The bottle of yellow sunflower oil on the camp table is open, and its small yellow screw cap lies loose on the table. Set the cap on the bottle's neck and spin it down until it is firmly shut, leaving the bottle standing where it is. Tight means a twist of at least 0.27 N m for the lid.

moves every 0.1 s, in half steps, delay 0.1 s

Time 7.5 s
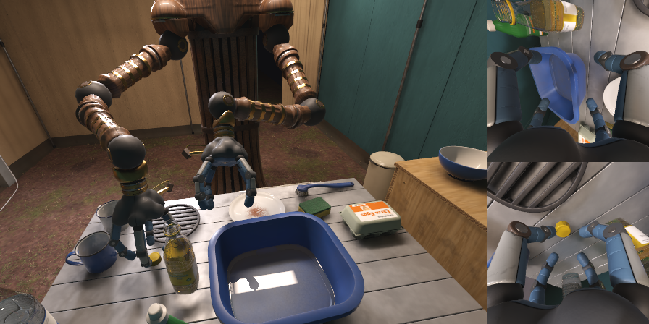C531 R427631359501598482531482407068t500456679i543500679m500543679r457500679e364548458 L482603374504574433427547549135t500577679i577500679m500423679r423500679e562578479

R502504508526488503500
R502504506519492503500
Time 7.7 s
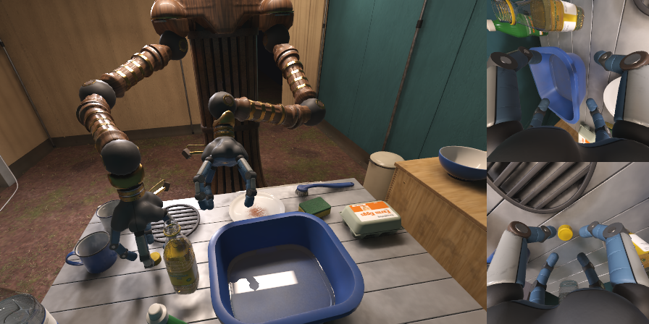C531 R427632360501600493536493407068t500456679i543500679m500543679r457500679e370546454 L482603374504574433427547549135t500577679i577500679m500423679r423500679e562578479

R499502504511496503500
R501498504
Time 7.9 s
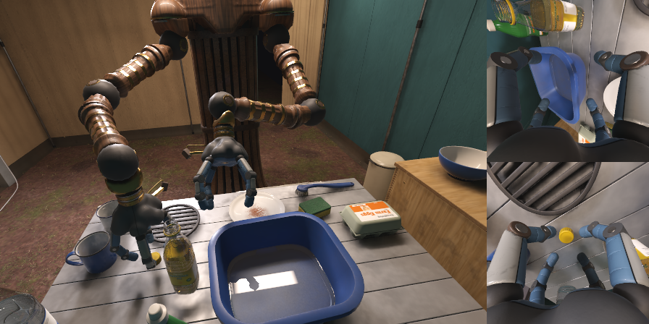C531 R426633360500600500539500408068t500456679i543500679m500543679r457500679e375546452 L482603374504574433427547549135t500577679i577500679m500423679r423500679e562578479

hold
hold
